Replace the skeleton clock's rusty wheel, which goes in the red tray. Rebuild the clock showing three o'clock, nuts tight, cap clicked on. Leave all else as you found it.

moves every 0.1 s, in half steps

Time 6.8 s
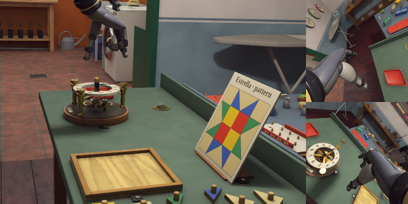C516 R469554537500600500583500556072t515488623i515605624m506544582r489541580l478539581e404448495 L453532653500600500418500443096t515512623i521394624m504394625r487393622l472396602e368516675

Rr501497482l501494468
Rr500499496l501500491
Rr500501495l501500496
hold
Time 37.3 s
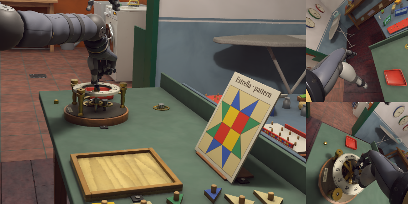C516 R459583571501600509515491599002t518533606i519557608m507544569r490540561l479540555e419531473 L453532653500600500418500443096t515512623i521394624m504394625r487393622l472396602e368516675

R500492500
R500490500t501508495m500500497r500501497l500501498
R498490500
R498492500
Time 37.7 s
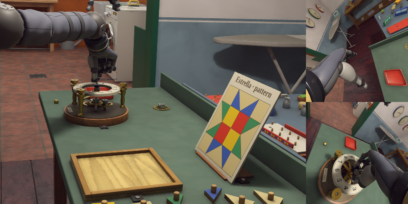C516 R459581571501600509515491599002t518534606i519557608m507544565r490541558l478541553e419530473 L453532653500600500418500443096t515512623i521394624m504394625r487393622l472396602e368516675

R500494500m500501498r500501498l500501498
hold
hold
Rt501507497m500501499r499501499
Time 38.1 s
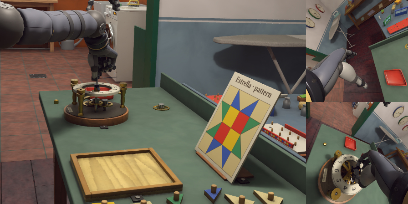C516 R459581571501600509515491599002t518534606i519557608m507545563r490541556l478542551e419530473 L453532653500600500418500443096t515512623i521394624m504394625r487393622l472396602e368516675

hold
R498498500
R498494502
hold
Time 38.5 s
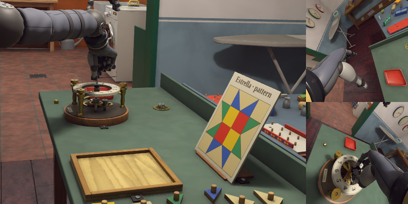C516 R458580571501600509515491599003t518534606i519557608m507545563r490542556l478542551e419530473 L453532653500600500418500443096t515512623i521394624m504394625r487393622l472396602e368516675

R500496500
hold
hold
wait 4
R508492497500502500500
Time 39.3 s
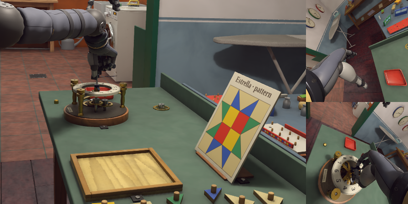C516 R459580571501600509515491599003t518534606i519557608m507545563r490542556l478542551e419530473 L453532653500600500418500443096t515512623i521394624m504394625r487393622l472396602e368516675

R521488494502504500500
R547496486504506502500
R570510476504510504500
R583528473504512504500
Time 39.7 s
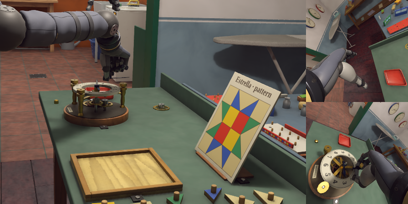C516 R470580567499599511521489597003t518534606i519557608m507545563r490542556l478542551e420532474 L453532653500600500418500443096t515512623i521394624m504394625r487393622l472396602e368516675

R585542471506512505500
R579556475506512505500
R570566478504512502500
R556578481502508502500
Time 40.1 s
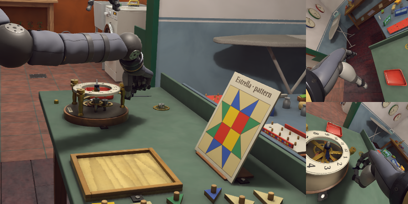C516 R487593562497599515529487595003t518534606i519557608m507545563r490542556l478542551e422542481 L453532653500600500418500443096t515512623i521394624m504394625r487393622l472396602e368516675

R541582486502506500500
R523576492
R510562497
R502542500
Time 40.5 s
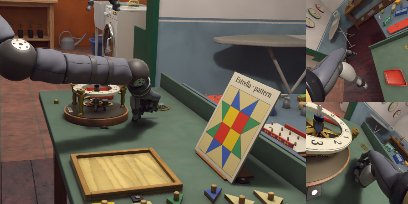C516 R492608560497599516531486594003t518534606i519557608m507545563r490542556l478542551e422551488 L453532653500600500418500443096t515512623i521394624m504394625r487393622l472396602e368516675

R500524500
R500512500500502500500
hold
hold
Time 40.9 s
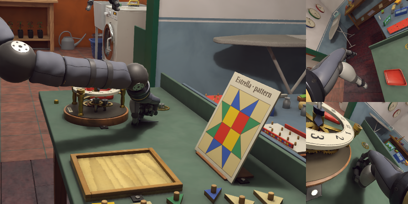C516 R492610560497599516532486594002t518534605i519557608m507545563r490542556l478542551e422552489 L453532653500600500418500443096t515512623i521394624m504394625r487393622l472396602e368516675

hold
Rt500503499i500495498
Rt499500500i500499500
Rt500498500i500501500
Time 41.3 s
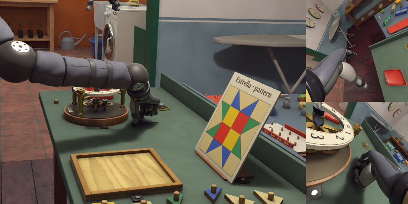C516 R492610560497599516532486594003t518534605i519559609m507545563r490542556l478542551e422552489 L453532653500600500418500443096t515512623i521394624m504394625r487393622l472396602e368516675

R500502500t500496501i500502499
R500496500t500495501i500503499
R498486500t499491502i499509499m500499503r500499502l500499501
R498470500t499490502m500499506r500499506l500500503
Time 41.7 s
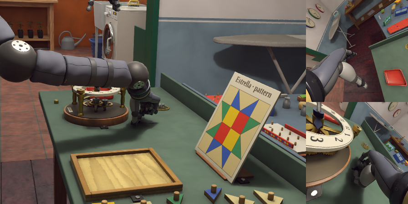C516 R491608561497599516532486594013t518527606i519565608m507545564r490541557l478541552e422551489 L453532653500600500418500443096t515512623i521394624m504394625r487393622l472396602e368516675

R500458500t499496500r500499505l500499504
R500462500t499500500i499501500m500500506l501497504
R500476500m500500505r500500502l501498505
R498488500m500499505r500500502
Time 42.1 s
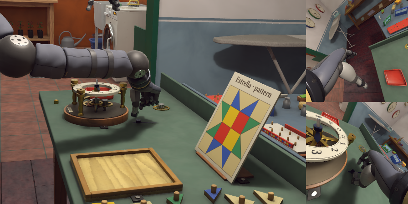C516 R492601561497599516532486594016t517525607i517568608m507544572r490541562l479539557e423548487 L453532653500600500418500443096t515512623i521394624m504394625r487393622l472396602e368516675

R500496500t500501500r500500502
Rr500500502l500500502
Rr500500502
hold
Rt501498504i499504505r500500501
Rt501488513i498515514
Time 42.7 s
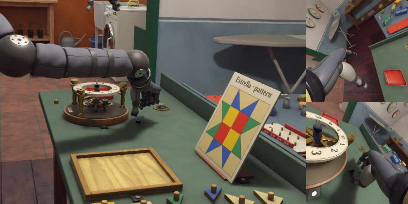C516 R492601560497599516532486594017t517525609i517570611m507543574r490541565l478539560e423548486 L453532653500600500418500443096t515512623i521394624m504394625r487393622l472396602e368516675

Rt500474517i498529516r500500501
Rt498467512i499532509
Rt498474505
Rt498487500
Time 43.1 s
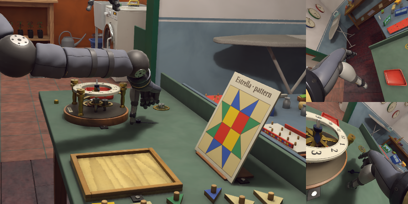C516 R492601560497599516532486594068t516491624i515604624m507543574r490541566l478539560e423548486 L453532653500600500418500443096t515512623i521394624m504394625r487393622l472396602e368516675

Rt499495499
Ri500501500
hold
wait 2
R498486500500498500500t500508501i500496501
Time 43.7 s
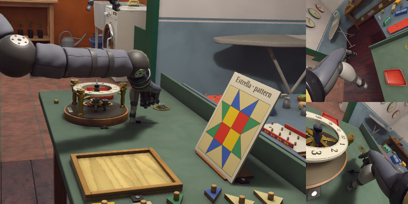C516 R491601560497599516532486594071t515488623i515606624m507543574r490541566l478539560e423548486 L453532653500600500418500443096t515512623i521394624m504394625r487393622l472396602e368516675

R496468502500496500500t500516501i500489502
R490442503498484498500i500489502e511472491
R479422506498470496500t500512500i500486500e516468495
R467414511497446494500t500513500i500489500e521474510
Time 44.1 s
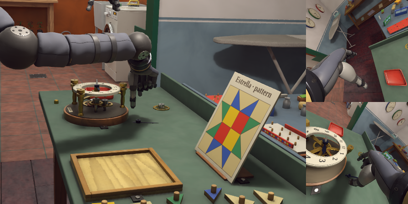C516 R488588561497599514515486598046t515505624i515590626m507543574r490541566l478539560e424543485 L453532653500600500418500443096t515512623i521394624m504394625r487393622l472396602e368516675

R452418516497426492500t500515500i500490499
R444432519497412492500t500514500i500488500
R440448521497406494500t500511500i500488500
R440462521496406496500t500509500i500488500
